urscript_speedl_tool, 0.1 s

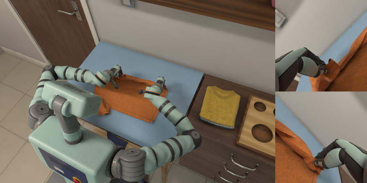R 32 1075 741, 13 94 30, 39 -33 86, 0, tips 12 33 105, 18 42 106, 3 40 106. L -205 1041 813, 14 94 30, -39 33 -86, 0, tips 13 -34 104, 18 -44 106, 3 -39 104. Base. Camera 1125, -8 83 55, 100 10 0

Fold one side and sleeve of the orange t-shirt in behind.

speedl(in_tool([-0.004, -0.037, 0.003, -0.22, 0.04, 0.00]), a=5) # right
rq_move(255) # right
set_thumb([0.000, 0.000, 0.000]) # right
set_index([0.000, 0.000, 0.000]) # right
set_middle([0.000, 0.000, 0.000]) # right
speedl(in_tool([0.006, 0.085, 0.015, 0.14, -0.01, 0.00]), a=5) # left
rq_move(255) # left
set_thumb([0.000, 0.000, 0.000]) # left
set_index([0.000, 0.000, 0.000]) # left
set_middle([0.000, 0.000, 0.000]) # left
set_base([0.000, 0.000, 0.00])
